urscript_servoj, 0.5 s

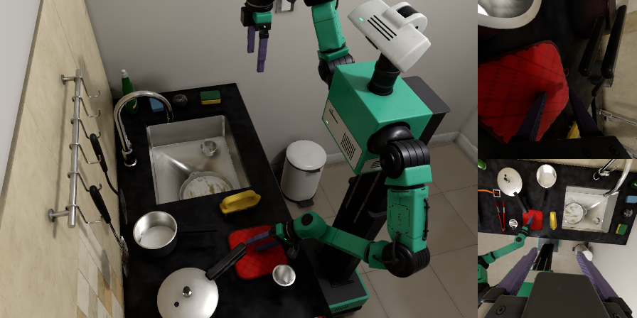R joints 165 23 -121 79 154 -111 49, 371 -124 1476, 0 0 -100, 0 -100 0, 80. L joints 4 48 -70 102 -40 -39 2, 400 106 884, 72 -21 -67, 64 -19 75, 45. Torso joints 930. Camera 642 665 2015, -19 -63 -75, -97 25 3
servoj([2.8768, 0.3931, -2.1066, 1.3712, 2.6832, -1.9364, 0.8519]) # right
rq_move(0) # right
servoj([0.0613, 0.8426, -1.2227, 1.7744, -0.7020, -0.6799, 0.0312]) # left
rq_move(112) # left
set_torso([0.930])

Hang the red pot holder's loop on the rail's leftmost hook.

servoj([-0.0417, 0.8807, -1.2218, 1.8228, -0.8320, -0.7169, 0.1139]) # left
